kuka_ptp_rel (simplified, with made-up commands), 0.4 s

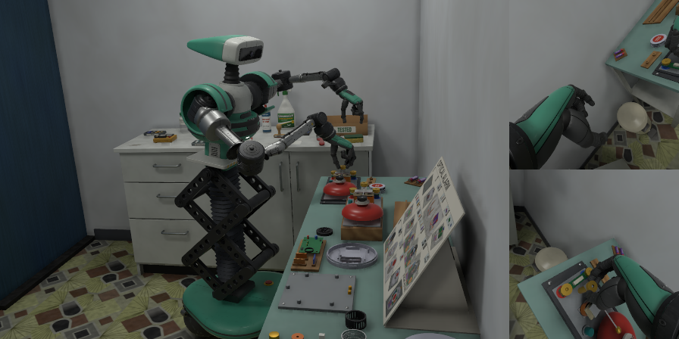R joints 64 22 -64 104 43 -75 30, 486 63 76, -1 0 -100, 76 65 -1, 17, tips 15 32 124, 24 63 125, 7 65 125, -10 40 59, -21 40 54. L joints 87 100 -70 127 81 -62 26, 433 364 193, 1 0 -100, -100 9 -1, 41, tips 15 -9 125, 15 -85 126, 6 -43 74, -10 -40 66, -21 -39 59. Torso joints 238. Base. Camera 1155 -1819 648, -47 84 -28, 88 47 -7

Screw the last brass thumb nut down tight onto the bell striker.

R: PTP_REL {A1 -1.42, A2 -11.65, A3 -1.63, A4 -3.69, A5 -20.13, A6 -24.82, A7 36.33}
R: GRIP(2.0)
R: SET_thumb({thumb_x -0.7, thumb_y -6.6, thumb_z 2.0})
R: SET_index({index_x 0.9, index_y 3.2, index_z 0.6})
R: SET_middle({middle_x 0.4, middle_y 3.2, middle_z 0.9})
R: SET_ring({ring_x 0.5, ring_y -0.2, ring_z -0.9})
R: SET_little({little_x -0.3, little_y -0.2, little_z -0.6})
L: PTP_REL {A1 0.05, A2 0.01, A3 0.07, A4 0.20, A5 -0.08, A6 -0.12, A7 0.19}
L: GRIP(40.4)
